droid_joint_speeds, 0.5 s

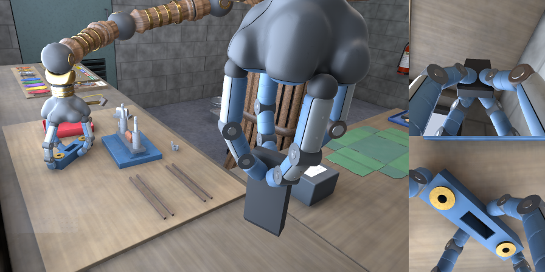R joints 13 76 -89 62 77 -84 8, 820 -17 896, 0 0 -100, 76 65 0, 164, tips 0 -91 178, 31 2 178, 0 93 179, -29 2 178. L joints 7 99 85 54 -94 -100 -91, 745 682 1191, 0 -1 -100, -88 47 0, 17, tips 0 19 178, 17 3 177, -4 -18 178, -19 -4 177. Torso joints 358. Base. Camera 990 857 1362, -56 -70 -44, -80 60 7

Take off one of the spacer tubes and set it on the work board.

[0.02, 0.09, -0.01, 0.06, 0.08, -0.05, 0.03, 0.00, 0.000, -0.035, 0.003, 0.105, -0.004, 0.003, 0.000, 0.032, 0.000, -0.106, -0.004, 0.003, 0.00, 0.00, 0.00, 0.00, 0.00, 0.00, 0.00, 0.99, 0.000, 0.000, 0.000, 0.000, 0.000, 0.000, 0.000, 0.000, 0.000, 0.000, 0.000, 0.000, -0.002, 0.000, 0.000, 0.000]
